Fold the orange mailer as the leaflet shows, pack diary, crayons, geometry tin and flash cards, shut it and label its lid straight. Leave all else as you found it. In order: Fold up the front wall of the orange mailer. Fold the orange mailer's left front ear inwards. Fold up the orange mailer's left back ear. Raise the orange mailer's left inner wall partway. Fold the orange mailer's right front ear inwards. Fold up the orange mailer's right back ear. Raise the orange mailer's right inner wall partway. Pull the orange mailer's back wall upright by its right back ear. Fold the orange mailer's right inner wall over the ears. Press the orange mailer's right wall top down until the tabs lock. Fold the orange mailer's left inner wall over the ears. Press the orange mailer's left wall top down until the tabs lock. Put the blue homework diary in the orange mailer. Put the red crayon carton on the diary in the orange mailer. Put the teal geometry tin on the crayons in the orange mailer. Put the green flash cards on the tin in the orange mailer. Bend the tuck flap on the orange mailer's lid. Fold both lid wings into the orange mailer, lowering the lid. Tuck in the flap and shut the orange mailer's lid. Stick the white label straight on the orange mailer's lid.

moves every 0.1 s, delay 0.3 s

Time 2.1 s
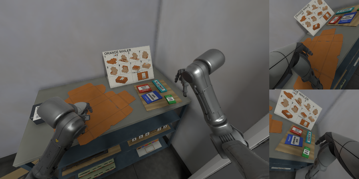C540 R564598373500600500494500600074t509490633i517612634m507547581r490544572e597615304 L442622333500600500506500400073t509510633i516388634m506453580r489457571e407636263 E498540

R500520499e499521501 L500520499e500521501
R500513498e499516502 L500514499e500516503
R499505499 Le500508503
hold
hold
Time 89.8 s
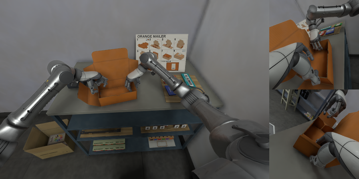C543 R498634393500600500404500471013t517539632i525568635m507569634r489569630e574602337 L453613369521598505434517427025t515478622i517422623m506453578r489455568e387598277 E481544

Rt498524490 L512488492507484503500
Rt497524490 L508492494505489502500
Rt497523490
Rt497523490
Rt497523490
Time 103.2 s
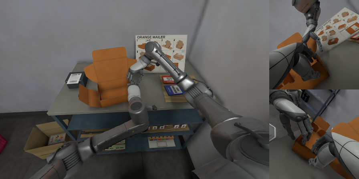C543 R502619397497600501405498469022t515529635i524566633m506569633r489573631e576595342 L501624374490579560515561422043t514477634i526416636m506421635r489421631e437624281 E481544

Ri501515505m501507505
Ri502517504m501508504
R501525501i502518504m501508504
R499525501i502519504m501509504 L499518504
R498525500i502520504m501509505
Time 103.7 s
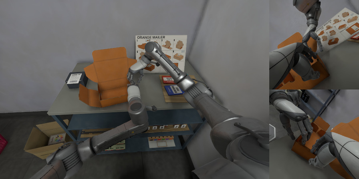C543 R502619397497600501405497469021t515529635i524564634m506568634r489573631e575595343 L501625375490579561515562423043t514477634i527415636m506421635r489421631e436624282 E481544

R500503504500500500500t500502499i502521504m501509505r500499500 L499502503499500500500
R500503504i502522504
Rt500501500i502520503m501507504
Rr500499500 Li497526491
Ri501515502m500504502
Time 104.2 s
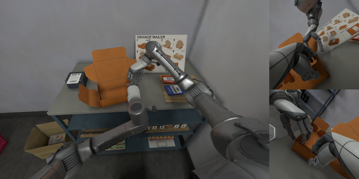C543 R503618397495600501405496469026t515530634i525572636m507573637r489572631e576595342 L500623374491577563516563424039t514477634i526423635m506421635r489421631e436624280 E481544

R497507498t500498500i501516502m500505501r500502500 L500507499496500501500i497524492
R497510498t499495500i500519501m499508500r500505500 L501505500492500501500
R497511498 L501505500490500502500i498523493
R497512498i500519500m499508500 L501509499492500501500i499522493
Rm500506500 L500515499i499521494
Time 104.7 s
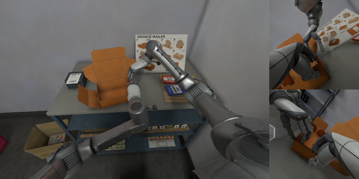C543 R503618397496600501405496468028t515530634i525574636m507574637r489572631e576595341 L501623374490578561516562423038t514477634i524425634m506421635r489421631e436624280 E481544

Ri501519501 L499519499
R496509499 L498521501i500521495
R496504499i502520502m500505501 L497521502i500521495
R494500498499500498500m500504501 L497520503495500501500
R486499494499501497500i502511501m500501501
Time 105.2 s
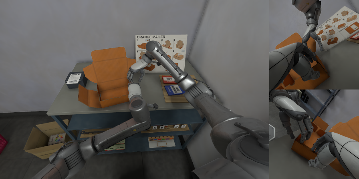C543 R503619397496600501405496469034t514526634i524575635m506577635r489576631e576595342 L501623374490581558515559420039t514477634i523423635m506421635r489421631e438623281 E481544

R484500493500502496500i499488499m500495499
R486511493500502496500i499484499
R492523496i499487499m500496499
R497530499
R499532500
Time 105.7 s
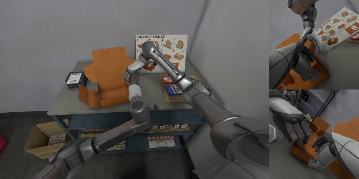C543 R499619394500600500405500470040t514525634i525585636m506579636r489576631e574595342 L502623374490580559515560421040t514477634i525422635m506421635r489421631e439624281 E481544

R499532500
R500528501
R500516501
hold
Li499522495
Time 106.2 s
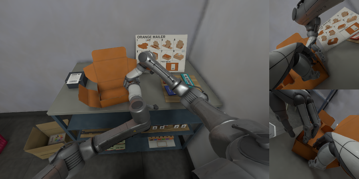C543 R497634393501600500404501471035t514525634i525576636m506576635r489576631e572601339 L502623374490580559515560421040t514477634i525422635m506421635r489421631e439624281 E481544

hold
R500501501
Li498523494
Rt500502500i500496500m500498500r500498500 Li498523494
Rt501505500i500494500m500495500r500496500
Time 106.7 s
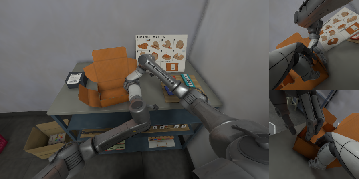C543 R497636393501600500404501471035t514525634i525576636m506576635r489576631e572602338 L502623374490580559515560421040t514477634i525421636m506421635r489421631e439624281 E481544

Ri500494500r500496500
Rt501505500i500493500m500495500r500496500
Rt501505500i500493500m500495500r500496500
Ri500493500m500495500r500496500
Rt500502500i500493500m500495500r500496500
R500501501t500500499i500493500m500495500r500496500
